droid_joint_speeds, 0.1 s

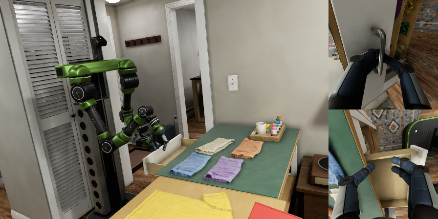R joints -17 13 120 -13 -94 -165, 525 -99 888, 1 0 -100, -100 5 -1, 36, tips 0 -27 145, 12 26 146, -12 26 147. L joints -29 -40 131 -7 -79 30, 328 164 725, 81 0 -59, -59 0 -81, 0, tips 0 0 144, 12 -5 145, -12 -3 146. Torso joints 516. Base. Camera 1378 -1254 1437, -55 81 -22, 83 54 -12

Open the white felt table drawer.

[0.00, 0.00, 0.00, 0.00, 0.00, 0.00, 0.71, 0.000, 0.000, 0.000, 0.000, 0.000, 0.000, 0.000, 0.000, 0.000, -0.01, -0.05, 0.04, 0.04, -0.03, -0.01, 1.00, 0.000, 0.000, 0.000, 0.000, 0.000, 0.000, 0.000, 0.000, 0.000, 0.000, 0.000, 0.000, 0.00]
